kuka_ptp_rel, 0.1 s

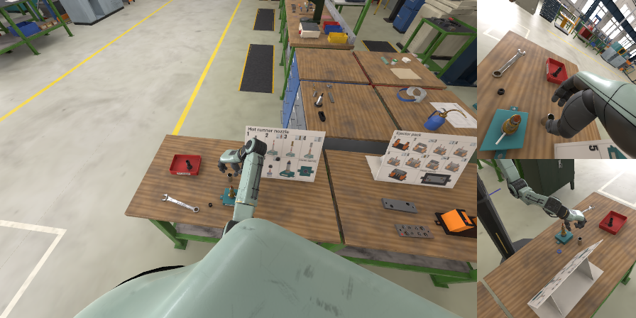R joints 74 26 80 35 -93 -65, 353 -512 146, 0 2 -100, 100 -5 0, 44, tips 19 24 148, 31 87 150, 8 88 150, -13 48 79. Torso joints 812. Base. Head -62 52. Camera 66 -68 926, 29 -54 -79, -88 -47 0

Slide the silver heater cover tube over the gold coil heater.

PTP_REL {A1 -0.50, A2 0.53, A3 -1.68, A4 -0.82, A5 2.35, A6 1.34}
GRIP(44.1)
